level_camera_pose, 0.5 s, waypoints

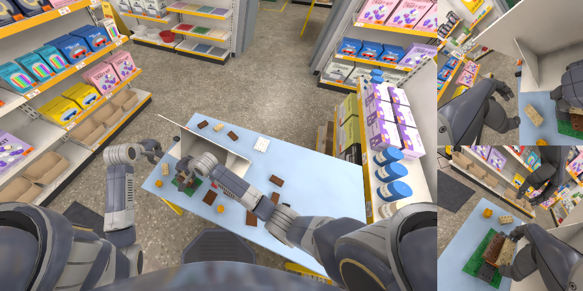R -145 692 300, 0 100 0, -81 0 58, 57, tips 15 12 124, 24 84 125, 6 84 125, -10 42 56, -22 42 51. L -280 621 357, 0 100 0, -1 0 -100, 43, tips 15 -18 124, 24 -76 125, 7 -75 125, -10 -40 66, -21 -40 59. Base. Head 0 56. Camera 1514, 0 83 56, 100 0 0
R464673325500600500419500558057t500500500i500500500m500500500r500500500l500500500 L430655339500600500499500400043t500500500i500500500m500500500r500500500l500500500 B500500500 E500500

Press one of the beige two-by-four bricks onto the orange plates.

R464674325500600500419500558042t503538490i499480497m499479495l501500500 L430655339500600500499500400042r500499499
